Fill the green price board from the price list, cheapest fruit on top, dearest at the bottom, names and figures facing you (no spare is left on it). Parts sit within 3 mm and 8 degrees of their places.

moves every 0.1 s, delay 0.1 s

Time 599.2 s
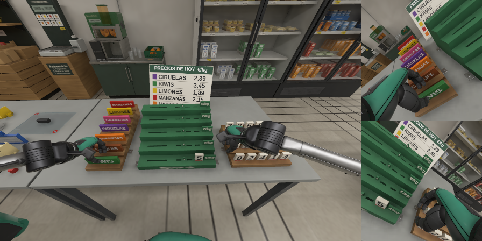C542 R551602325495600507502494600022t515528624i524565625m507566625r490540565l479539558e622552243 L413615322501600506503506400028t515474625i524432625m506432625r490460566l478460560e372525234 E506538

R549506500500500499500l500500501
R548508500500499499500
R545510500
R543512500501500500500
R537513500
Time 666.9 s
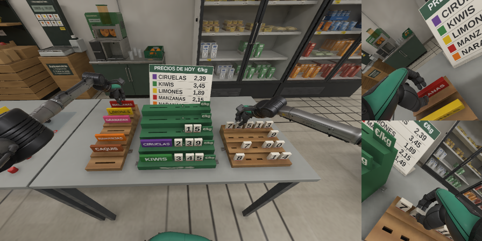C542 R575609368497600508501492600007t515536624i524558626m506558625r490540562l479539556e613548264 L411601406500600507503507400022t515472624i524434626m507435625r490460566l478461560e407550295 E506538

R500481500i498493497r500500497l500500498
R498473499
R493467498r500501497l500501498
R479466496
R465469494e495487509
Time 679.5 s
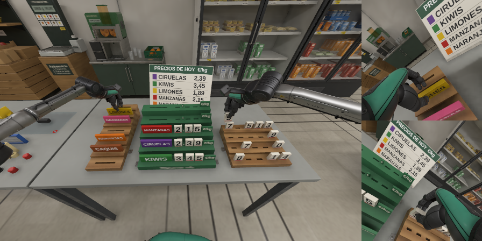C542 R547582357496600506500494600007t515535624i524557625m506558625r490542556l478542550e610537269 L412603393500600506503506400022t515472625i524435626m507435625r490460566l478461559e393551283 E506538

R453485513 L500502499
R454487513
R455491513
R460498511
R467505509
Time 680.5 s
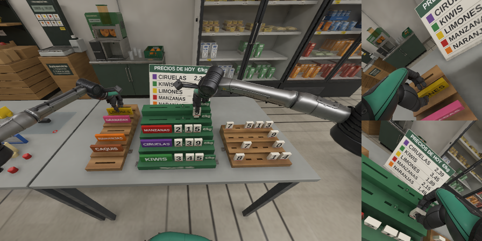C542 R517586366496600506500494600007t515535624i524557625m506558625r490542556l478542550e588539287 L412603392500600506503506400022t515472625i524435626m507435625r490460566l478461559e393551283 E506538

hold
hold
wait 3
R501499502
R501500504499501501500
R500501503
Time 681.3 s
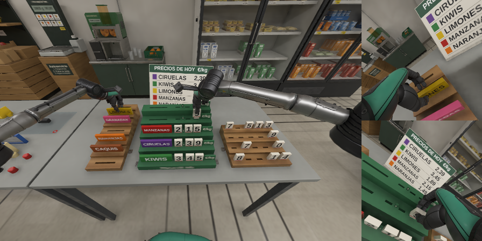C542 R518586366496600506501494600007t515535624i524557625m506558625r490542556l478542550e588539287 L412603392500600506503506400022t515472625i524435626m507435625r490460566l478461559e393551283 E506538

R500503501
R500504500
R500505499
R500506499
R500506500
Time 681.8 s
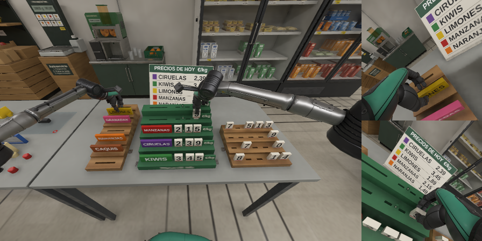C542 R517589367495600506501495600007t515535624i524557625m506558625r490542556l478542550e587540287 L412603392500600506503506400022t515472625i524435626m507435625r490460566l478461559e393551283 E506538

R500506500
R500506500
hold
R500501499
hold
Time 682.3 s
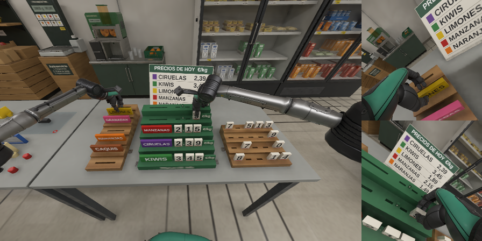C542 R517591367495600506501495600007t515535624i524557625m506558625r490542556l478542550e587541287 L412603393500600506503506400022t515472625i524435626m507435625r490460566l478461559e393551283 E506538

hold
R500500500t502512497i498494498m499494498
R500499500t501504499i499498499m500498499
R500497500t500499500i500501500m500501500
R500495500t500499500
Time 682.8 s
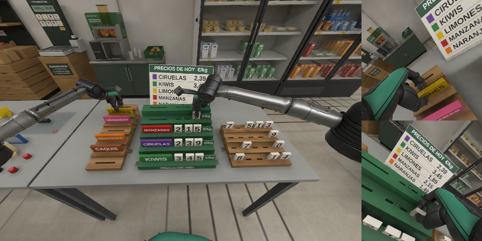C542 R517591367495600505501495600009t515534624i524558625m506558625r490542556l478542550e587541287 L412603392500600506503506400022t515472625i524435626m507435625r490460566l478461559e393551283 E506538

R500491500t500499500i500502500m500502500
R501486499t500498500i500502500m500503500
R505480496t500495500i500506500m500506500r500499502l500499501
R511478492t500496500r501497503l501497503
R522487482i500504500r500499506l500499504
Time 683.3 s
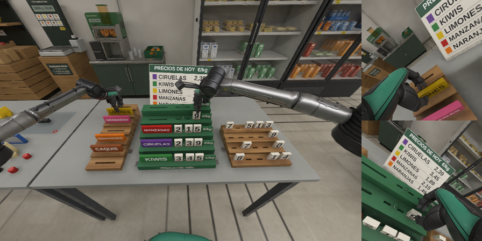C542 R520583365495600506501494600020t515529624i524563625m506564625r490541558l478540552e590538285 L412603392500600506503506400022t515472625i524435626m507435625r490460566l478461559e393551282 E506538

R532498473r500499504l501499503
R537509469r500500503l501500505
R537516468r500500502
R536521468r500500502l500500504
R534524469500499499500r500500502l500500502
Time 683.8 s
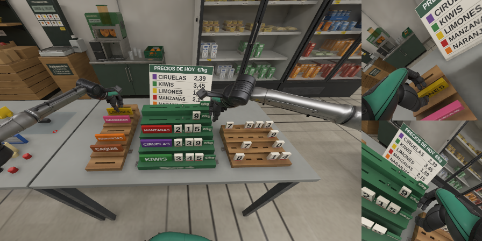C542 R538588349495600507501493600021t515529624i524565625m506565625r490540563l479539558e609540270 L412603393500600506503506400022t515472625i524435626m507435625r490460566l478461559e393551283 E506538

R533526470r500500502
R532527471r500500502
R530528473
R528528475
R524526478500500500500
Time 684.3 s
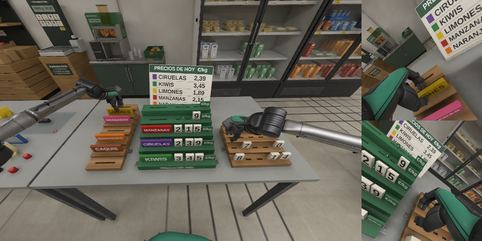C542 R555602334496600507501493600021t515529624i524565625m506565625r490540566l479539559e621543251 L412603393500600506503506400022t515472625i524435626m507435625r490460566l478461559e393551283 E506538

R520525481
R515522486
R511520490
R506516494
R503512497
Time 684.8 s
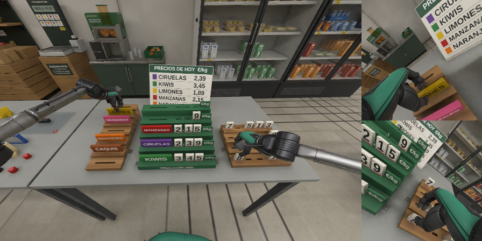C542 R563614327496600507501493600021t515528624i524565625m506565625r490540566l479539559e624545242 L412603392500600506503506400022t515472625i524435626m507435625r490460566l478461559e393551283 E506538

hold
R500502500
hold
hold
R500494499
R501490498
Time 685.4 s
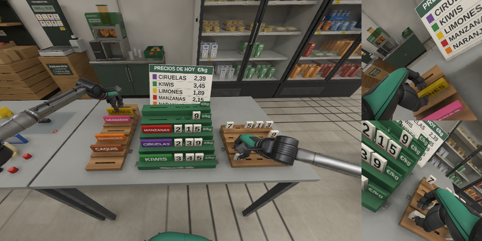C542 R563615327497600507501493600021t515528624i524565625m506565625r490540566l479539559e624545242 L412603392500600506503506400022t515472625i524435626m507435625r490460566l478461559e393551283 E506538

R501496497
R501505497
R500509498e500499502
R500508499
hold
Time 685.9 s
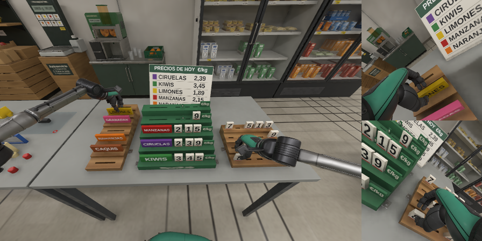C542 R563616326497600507501493600021t515528624i524565625m506565625r490540566l479539559e624544241 L412603392500600506503506400022t515472625i524435626m507435625r490460566l478461559e393551283 E506538

hold
hold
R500502499t500505500i500495500m500495500
R500504499
R500504500t500505500i500495500m500495500
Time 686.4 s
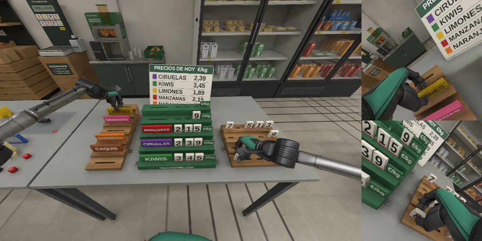C542 R563617325496600507501493600014t515532624i524561626m506562625r490540566l479539559e624544242 L412603392500600506503506400022t515472625i524435626m507435625r490460566l478461559e393551282 E506538

R500503500t500505500i500494500m500495500
Rt500504500i500495500m500495500
Rt500501500i499499500m500499500
Rt501507497i499497498m500497498r500500499l500500499
Rt502514495i499495497m499495497r500500497l500500497
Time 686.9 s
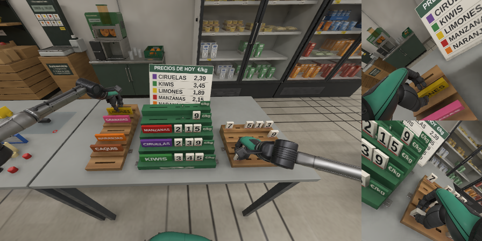C542 R563618325496600507501493600009t515534625i524558626m506558626r490540566l479539559e624545242 L412603392500600506503506400022t515472625i524435626m507435625r490460566l478461559e393551283 E506538

Rt502517494i499493497m499493496l501500497
Rt501515495r500500497
R500498500i498492498r500500497l501501498
R500495500l500500498
R500488501r500500497l500500498
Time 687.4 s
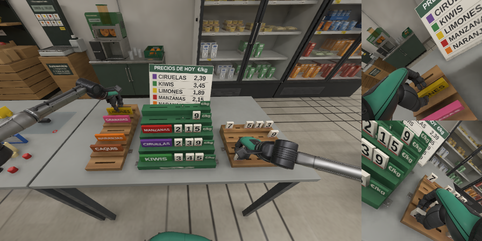C542 R563617325496600507501493600007t515535624i524557625m506558625r490540561l479540555e624545241 L412603392500600506503506400022t515472625i524435626m507435625r490460566l478461559e393551282 E506538

R499481502l500500498
R493474506r500501497l500501498
R486469511
R478465517
R471464522r500501499l500501498
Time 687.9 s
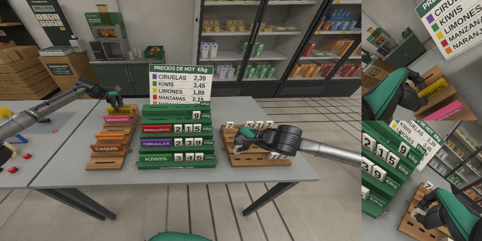C542 R558603330496600507501493600007t515535624i523557626m506558625r490541557l478541553e623542246 L412603392500600506503506400022t515472625i524435626m507435625r490460566l478461559e393551283 E506538

R467465525
R465467526
R464469526r499501499
R463471526e472489539
R462472527
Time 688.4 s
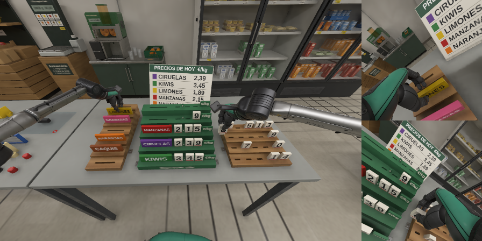C542 R539586344496600507501493600007t515535624i523557626m506558625r490542556l478542551e611538268 L412603392500600506503506400022t515472625i524435626m507435625r490460566l478461559e393551282 E506538

R461474528
R461477528
R461478528
R460482528
R462488527501501500500
